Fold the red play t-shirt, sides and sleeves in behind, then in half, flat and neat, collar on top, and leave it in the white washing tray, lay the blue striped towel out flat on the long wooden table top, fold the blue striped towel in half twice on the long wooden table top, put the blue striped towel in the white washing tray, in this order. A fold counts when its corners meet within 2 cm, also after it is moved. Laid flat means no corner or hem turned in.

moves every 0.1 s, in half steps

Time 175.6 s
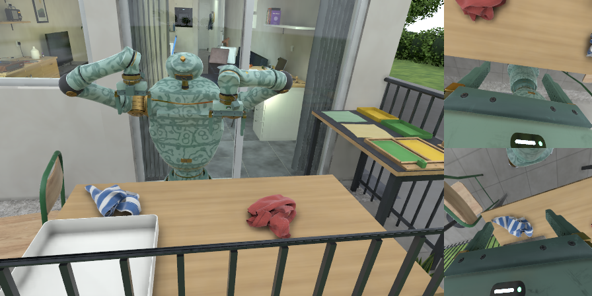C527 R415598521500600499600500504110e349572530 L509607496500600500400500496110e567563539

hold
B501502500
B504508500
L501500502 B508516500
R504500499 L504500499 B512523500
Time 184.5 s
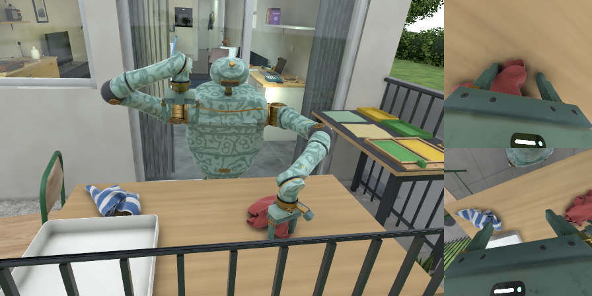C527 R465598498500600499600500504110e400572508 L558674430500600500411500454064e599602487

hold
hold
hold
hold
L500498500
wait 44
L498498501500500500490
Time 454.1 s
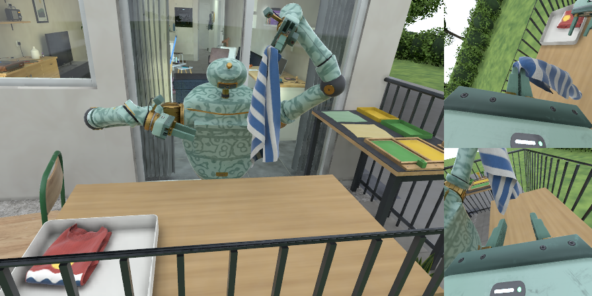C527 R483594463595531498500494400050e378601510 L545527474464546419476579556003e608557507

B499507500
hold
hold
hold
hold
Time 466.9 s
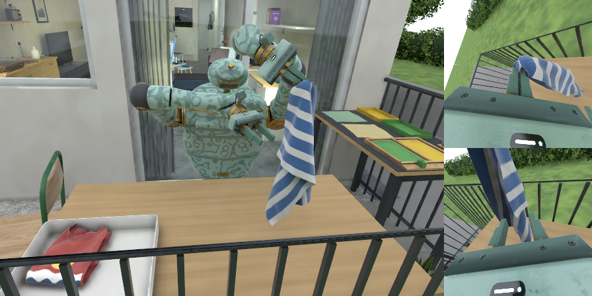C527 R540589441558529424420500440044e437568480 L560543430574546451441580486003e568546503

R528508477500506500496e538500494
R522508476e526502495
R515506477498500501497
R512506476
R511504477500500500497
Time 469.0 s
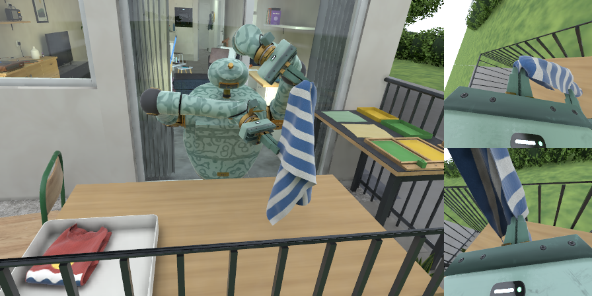C527 R547592431555529422419500442002e445571477 L559543430574546451441580486003e568546503

hold
hold
hold
hold
hold
hold
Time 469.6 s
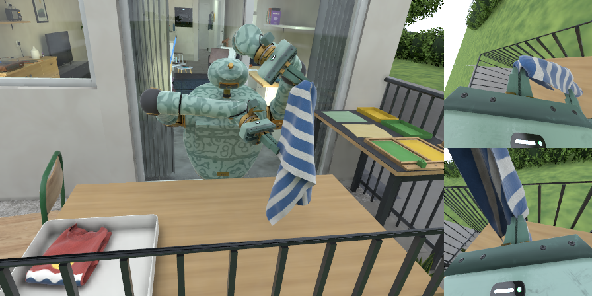C527 R547592431555529422419500442002e445571477 L559543430574546451441580486003e568546503

hold
hold
R491496502499498506500 L500500503502506499500
R481492501498498511500 L498502501502512499500
R473490500498496514500 L498502504502516499500
R467490499496494515500 L498504504504520499500
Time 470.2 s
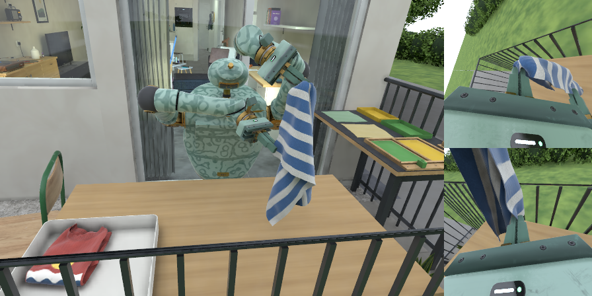C527 R544591431555532423420494441002e442569478 L559544430570546446441580491003e572546503

R462490498494494519500 L498506504504524499500e547510493
R460488500494494522500 L497508502504524499500
R457488499494494522500e462474523 L500508503503526498500
R454486499494492522500 L498508504505528496500
R453486500493492525500 L496508505506528498500
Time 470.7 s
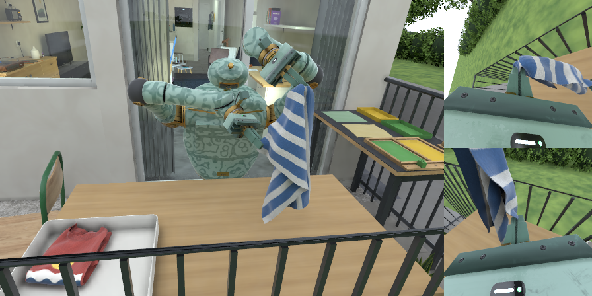C527 R533588431553537424427476437002e432564483 L559546431557547432443581508003e585549501

R452486498495492526500 L495508504506530498500
R454484499493492525500 L495508504506530498500
R457484499493494525500 L495510504505528496500
R459484498494494522500 L497510502503526498500
R459482498495494521500 L496508501504526499500
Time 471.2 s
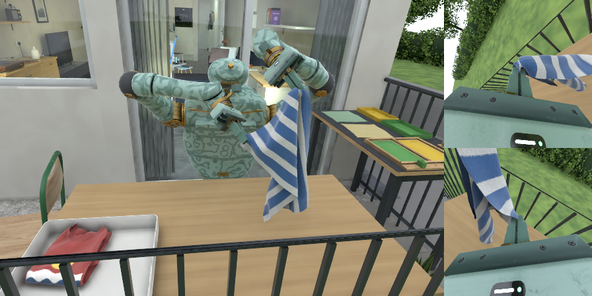C527 R521584430549544425439456434002e424560489 L557548432538549422449582527003e596556499

R462480498495494521500 L494510499504526499500
R464480499494494522500 L494510499503524498500e523534483
R466476498494494522500 L496512498505524496500
R465472496494494522500 L496514498506526498500
R466470498494494522500 L496514498504526499500
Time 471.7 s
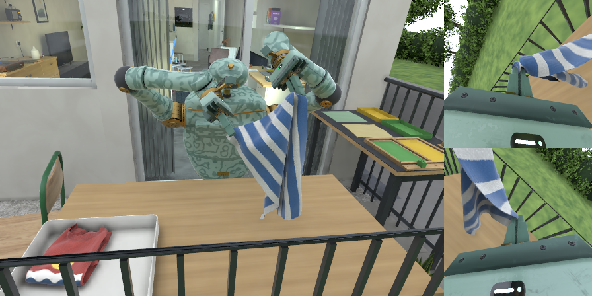C527 R511578429544549425453442434002e419556495 L556552431520552417459581541003e602564495

R464466499494492522500 L496514498503526498500
R465468496494492522500e487498509 L493516498505526496500
R464468494494494522500e490498507 L493516498506526498500
R466468495495494521500e492500506 L493514498504526499500
R469466498494494519500e494500505 L496514498503526498500
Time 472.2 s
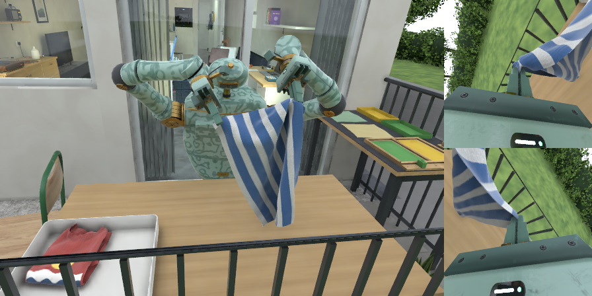C527 R502570428539554425470431435002e416555498 L554556430500556417472580553003e607573492

R470468497494494519500e495500504 L496514498503524498500
R472470496496496518500e498500501 L496512498504520499500
R476472498496496515500e499502498 L496510498504518499500
R479476498495496514500 L496510498503516498500
R483480497497496512500 L497508500502514499500
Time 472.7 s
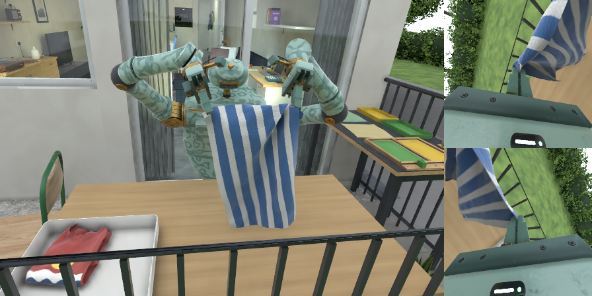C527 R496563427535556425483425436002e415555498 L554559429487558420483578560003e609579490

R486484498497498510500 L498506501502510499500
R493490500 L500502503502506499500
hold
hold
hold
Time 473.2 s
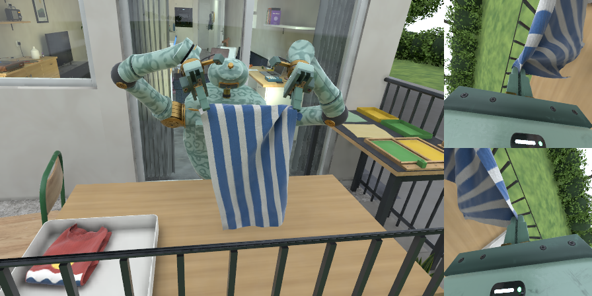C527 R493560426533556424488423438002e415554499 L553560429482559421487578561003e610581490

hold
hold
hold
hold
hold
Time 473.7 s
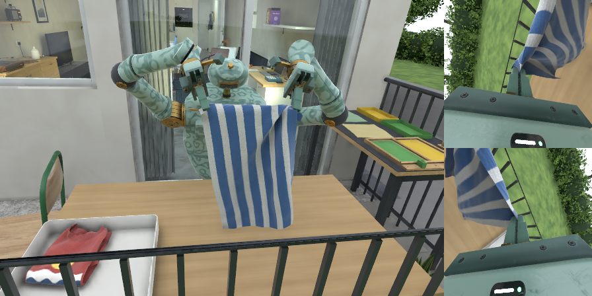C527 R493560426533556424488423438002e415554499 L553560429482559421487578561003e609580490

hold
hold
hold
L500500500
hold
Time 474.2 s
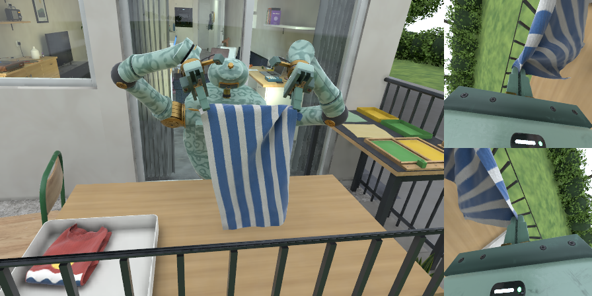C527 R493560426533556424488423438002e415554499 L553560429482559421487578561003e609581490

hold
hold
hold
hold
hold
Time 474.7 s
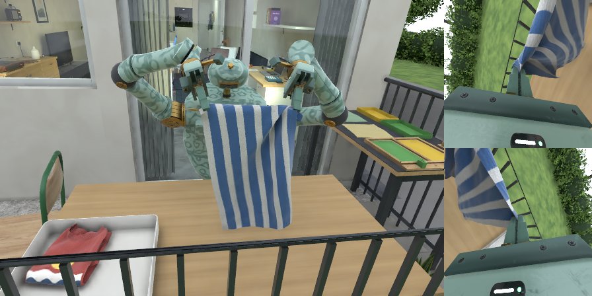C527 R493560426533556424488423438002e415554499 L553561429482559421487578561003e609581490

hold
hold
hold
hold
hold
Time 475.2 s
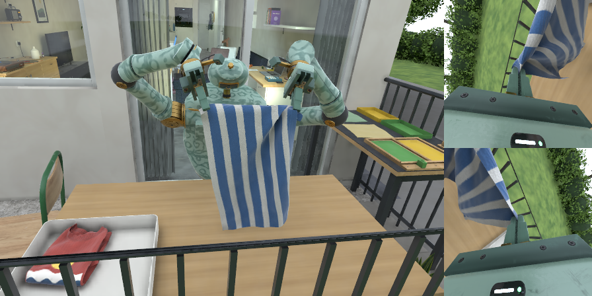C527 R493560426533556424488423438002e415554499 L553561429482559421487578561003e609581490

hold
hold
R498500494501500504500 L499500496
R497500485502502506500 L499502486502498496500
R496502478502504509500 L498506477502496493500
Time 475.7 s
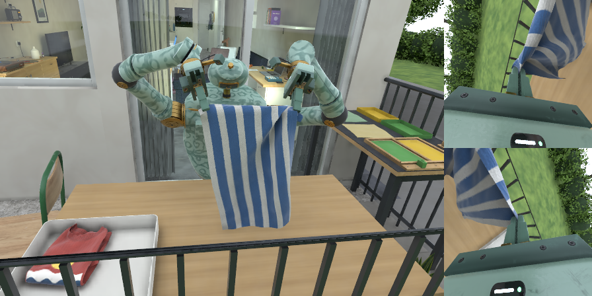C527 R493560425531558424489423437002e417554499 L553561427483560422488577562003e608581489

R494502475503506510500 L497506475502496493500
R494500472501506512500 L496506471502496493500
R494500468502508513500 L498508467502496493500
R493502463503508515500 L496510464504496492500
R494500462503508515500 L496510464503496490500
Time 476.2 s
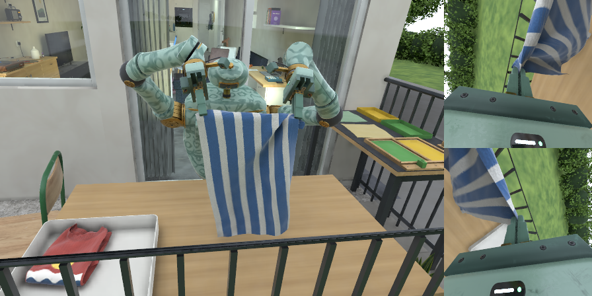C527 R491561416520563425494424435002e425552496 L552563418490564423491576564003e602580486

R493500463503508515500 L497508462503496490500
R493500463503508515500 L497508462503496490500
R493502463503508515500 L494508462504496492500
R493502463502508516500 L494508462504494492500
R492500466502508513500 L497508465503494490500
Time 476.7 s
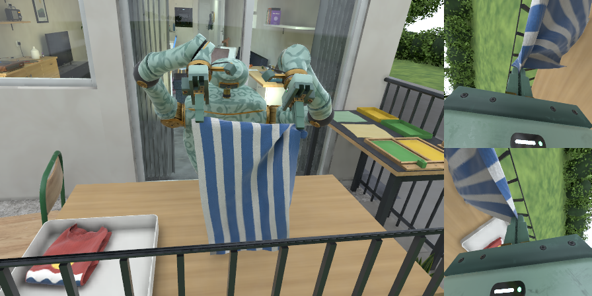C527 R490562405505567426499426433002e438551492 L551566408499567426494574567003e592579483

R494498468502508513500 L498506470503496490500
R494498472501506512500 L497504472502498493500
R494500475501506512500 L498504474502498493500
R495500479502504509500 L497504480501498494500
R497498485502504506500 L499502486502498496500
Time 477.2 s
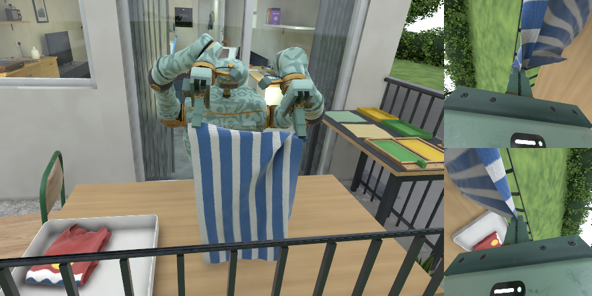C527 R488562398495569428502428431002e451553489 L550568400505569428497572569003e584577481

R498498494 L501500494500498497500
L500498500
R500498503498500501500
hold
hold
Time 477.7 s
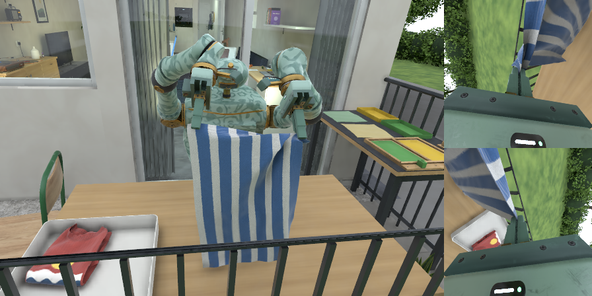C527 R488562396492569428503428431002e453554489 L550568399507569428497572569003e582577481

hold
hold
hold
hold
R498498501
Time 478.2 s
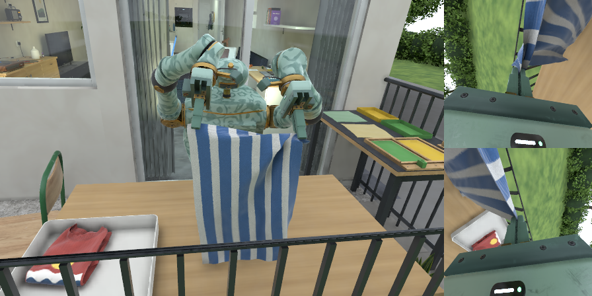C527 R488562396492569428503428431002e453554489 L550569399507569428497572569003e582577481

hold
hold
hold
hold
hold
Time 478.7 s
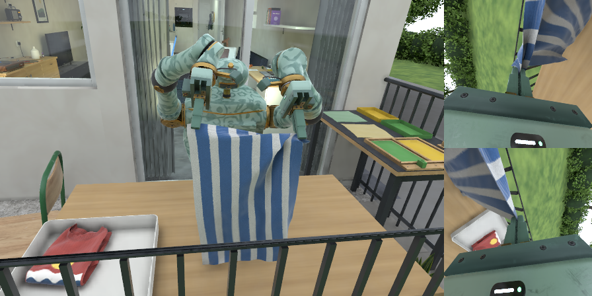C527 R488562396492569428503428431002e453554489 L550569399507569428497572569003e582577481

hold
hold
hold
hold
hold
hold
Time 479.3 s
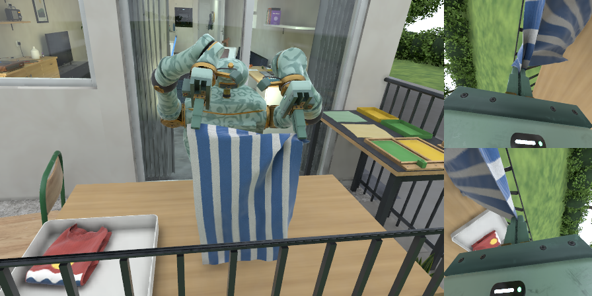C527 R488562396492569428503428431002e453554489 L550569399507569428497572569003e582577481

hold
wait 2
R500502493497500500500 L501502492497500500500
R500504480493500500500 L500504480493500500500
R502508469490500500500 L502508469490500500500
R501512464488500501500 L503508463489500498500
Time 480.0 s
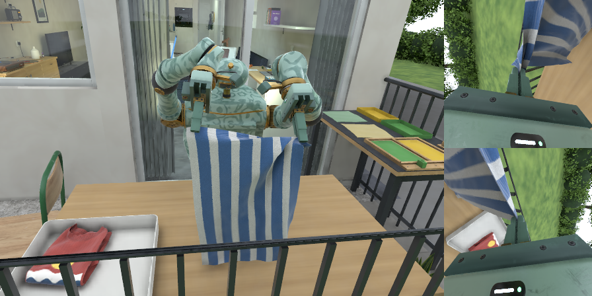C527 R488563392493566425503425434002e454556487 L550570395506566425497575566003e582578481

R501512464487500499500 L503510463487500499500
R501512464487500499500 L501512464487500499500
R502514469490500500500 L503514470490500500500
R501518474493500500500 L502516476492500499500
R500520483 L501520482
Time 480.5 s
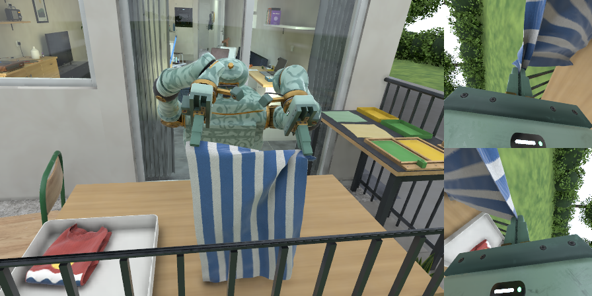C527 R489567383493559420502420440002e455561483 L551573386507560420497580560003e581582479

R499522488 L501522487
R500526493 L501528492
R501530494 L500530493
R499530496 L501528494
R499526498 L500526500
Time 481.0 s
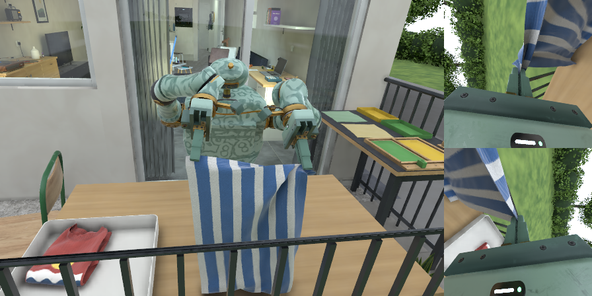C527 R489575380493559419502419441002e453564481 L551581382507559419498581559003e582587478

R499520508 L499522508501500502500
R499518518503500500500 L500518517503500500500
R499516533506500501500 L500518530504500499500
R499518543507500500500 L498518541507500500500
R498516548508500501500 L499516546510500500500
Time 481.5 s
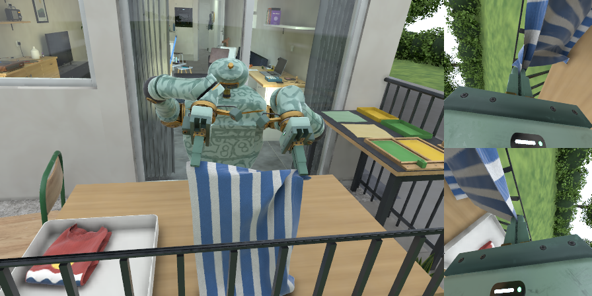C527 R489581384492560421502421439002e446561483 L551587387507560421497580560003e588592478

R497514547508500501500 L497514547510500500500
R498512541507500500500 L500510540507500500500
R498508531507500500500 L500508530504500499500
R499504518 L500504517
L500502507503500500500
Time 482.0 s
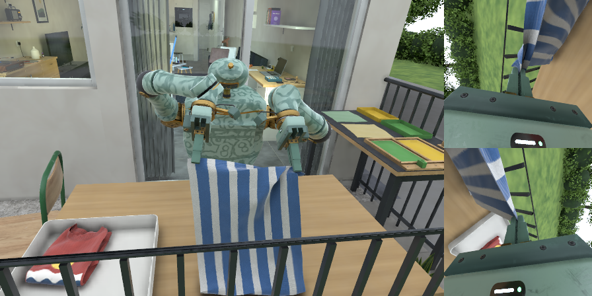C527 R488584395492565425503425434002e441558486 L550590396507565424497576565003e592593479

hold
hold
hold
B495500500
B482500500
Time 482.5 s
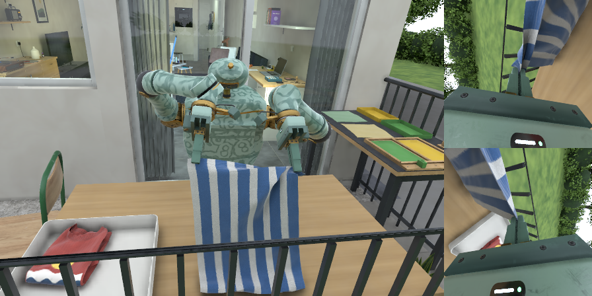C527 R488584395492566425503425434002e441558486 L550590397507566425497575566003e592593479

L499496506 B466500500
B456500501
B454500501
B459500501
B473500500
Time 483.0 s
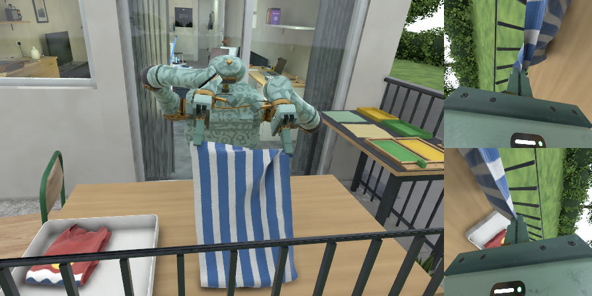C527 R487583418493565424503424435002e440558507 L550589420507565424497576565003e592593501

hold
hold
hold
hold
hold
